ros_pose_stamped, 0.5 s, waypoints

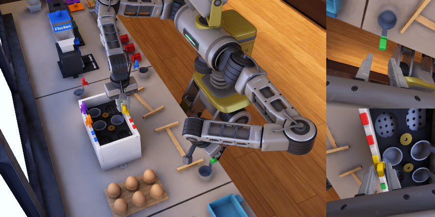R 396 14 160, 0 0 -100, 100 0 0, 22. L 179 326 142, -49 -10 -87, 20 -98 0, 33. Base. Camera 629 900 1070, -29 -64 -71, -91 41 0
right_pose: {position: {x: 0.3959, y: 0.0141, z: 0.1602}, orientation: {x: -0.707, y: -0.707, z: 0.000, w: 0.000}}
right_gripper: {position: 0.0219}
left_pose: {position: {x: 0.1785, y: 0.3258, z: 0.1420}, orientation: {x: 0.962, y: 0.095, z: -0.256, w: 0.026}}
left_gripper: {position: 0.0333}
base: {forward: 0.0000, left: 0.0000, turn_left: 0.000}

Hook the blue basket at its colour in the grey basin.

right_pose: {position: {x: 0.3899, y: 0.0030, z: 0.2002}, orientation: {x: -0.707, y: -0.707, z: -0.005, w: 0.006}}
left_pose: {position: {x: 0.1787, y: 0.3260, z: 0.1422}, orientation: {x: 0.962, y: 0.095, z: -0.256, w: 0.026}}
base: {forward: 0.0001, left: 0.0000, turn_left: 0.000}
